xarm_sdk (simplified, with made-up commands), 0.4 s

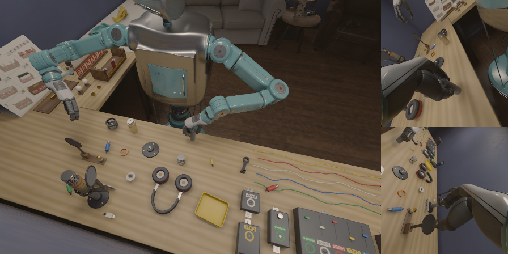R 489 -295 250, 39 3 -92, 43 88 21, 46, tips 15 16 124, 21 77 126, 4 78 126. L 336 184 88, 0 0 -100, -32 95 0, 20, tips 15 -27 124, 22 -62 125, 4 -62 125. Base. Camera 834 302 823, -58 -15 -80, -26 97 0
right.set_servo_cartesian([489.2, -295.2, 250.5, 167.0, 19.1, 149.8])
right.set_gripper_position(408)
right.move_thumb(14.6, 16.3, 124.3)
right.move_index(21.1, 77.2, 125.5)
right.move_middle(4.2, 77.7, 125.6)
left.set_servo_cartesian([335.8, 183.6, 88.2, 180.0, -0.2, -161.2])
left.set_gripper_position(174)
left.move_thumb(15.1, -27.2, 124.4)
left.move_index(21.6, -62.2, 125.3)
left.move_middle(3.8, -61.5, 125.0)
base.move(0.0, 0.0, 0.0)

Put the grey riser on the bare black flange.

right.set_gripper_position(410)
right.move_thumb(14.7, 16.0, 124.4)
right.move_index(21.1, 77.3, 125.6)
right.move_middle(4.2, 77.8, 125.6)
left.set_servo_cartesian([375.2, 161.5, 120.0, 180.4, 0.0, -151.5])
left.set_gripper_position(41)
left.move_thumb(16.2, -40.3, 121.3)
left.move_index(21.0, -53.8, 122.6)
left.move_middle(4.0, -57.8, 123.4)
base.move(-0.3, 0.3, 0.0)
